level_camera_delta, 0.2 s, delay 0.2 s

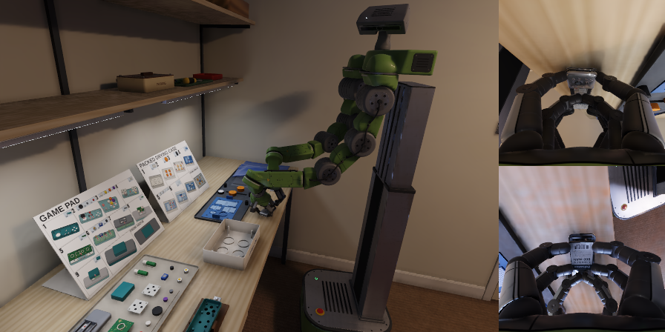R 131 698 1321, -1 100 0, 87 1 -50, 27, tips 18 -22 129, 18 21 129, -18 21 129, -18 -22 129. L 100 705 1269, 27 84 47, -87 0 49, 39, tips 18 27 147, 18 -28 147, -18 -6 141, -18 6 141. Base. Camera 730, 1 35 94, 100 -3 0

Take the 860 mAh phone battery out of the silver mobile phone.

R501497502500500499485t500506497i500490495m500489494r500511495 L500501500500500500485t500481494i498526491m500503498r500495498 B500500500
